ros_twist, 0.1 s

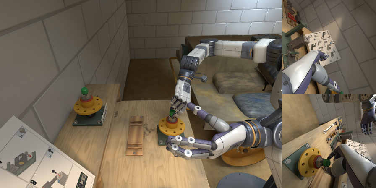R 533 -94 154, 52 5 -85, -14 99 -2, 14, tips 15 27 124, 15 68 126, 7 45 63, -10 43 56, -22 42 51. L 566 207 370, 86 -49 15, -51 -85 15, 96, tips 15 12 123, 21 -106 124, 4 -106 125, -13 -107 122, -28 -104 102. Base. Camera 647 511 658, 4 -83 -56, -100 -2 -4

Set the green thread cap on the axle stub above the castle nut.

right_twist: {linear: {x: 0.006, y: 0.005, z: 0.052}, angular: {x: -0.06, y: 0.65, z: -0.08}}
right_gripper: {position: 0.021}
right_thumb: {thumb_x: 0.000, thumb_y: -0.027, thumb_z: 0.000}
right_index: {index_x: -0.001, index_y: 0.020, index_z: 0.000}
right_middle: {middle_x: 0.000, middle_y: -0.010, middle_z: 0.031}
right_ring: {ring_x: 0.001, ring_y: -0.012, ring_z: 0.021}
right_little: {little_x: 0.000, little_y: 0.000, little_z: 0.000}
left_twist: {linear: {x: 0.000, y: 0.000, z: 0.000}, angular: {x: 0.00, y: 0.00, z: 0.00}}
left_gripper: {position: 0.096}
left_thumb: {thumb_x: 0.000, thumb_y: 0.000, thumb_z: 0.000}
left_index: {index_x: 0.000, index_y: 0.000, index_z: 0.000}
left_middle: {middle_x: 0.000, middle_y: 0.000, middle_z: 0.000}
left_ring: {ring_x: 0.000, ring_y: 0.000, ring_z: 0.000}
left_little: {little_x: 0.000, little_y: 0.000, little_z: 0.000}
cmd_vel: {linear: {x: 0.000, y: 0.000}, angular: {z: 0.00}}
